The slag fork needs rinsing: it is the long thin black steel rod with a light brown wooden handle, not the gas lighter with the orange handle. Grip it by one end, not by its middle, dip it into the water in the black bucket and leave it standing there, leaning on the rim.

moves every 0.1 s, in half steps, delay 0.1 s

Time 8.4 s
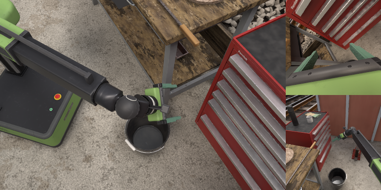C561 R528704357565566539510543410110e463660345

R500564500e500560500
R500564500e500560500
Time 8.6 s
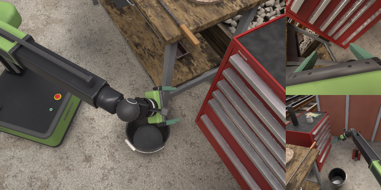C561 R528709357564566539510543410110e463665345

R501564498e500560500
R500564500e500560500
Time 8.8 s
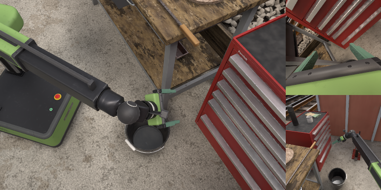C561 R528714357565566539510543410110e463670345

R500564500e500560500
R500562500e500560500
